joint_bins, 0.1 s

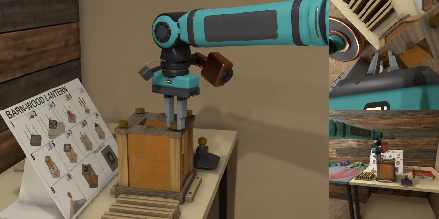R joints 17 -4 99 0 84 89, 595 -166 207, 0 0 -100, 96 -28 0, 23. Camera 160 847 518, 40 -88 -24, -91 -41 -2

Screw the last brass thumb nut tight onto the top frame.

128 128 128 128 128 169 30
